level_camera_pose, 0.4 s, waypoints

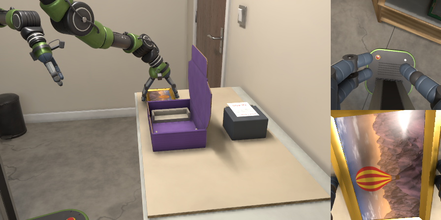R -31 496 1216, 0 100 0, -99 0 -12, 126, tips 0 -75 145, 12 74 147, -12 74 147. L -414 369 1089, 28 95 15, 39 3 -92, 36, tips 0 27 146, 12 -26 146, -12 -26 146. Base. Camera 1389, -1 42 91, 100 2 0
R492624554500600500401500488126t500500500i500500500m500500500 L396592522528595515539503408036t500500500i500500500m500500500 B500500500

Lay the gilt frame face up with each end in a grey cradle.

R492624554500600500401500488113t500512500i500488500m500488500
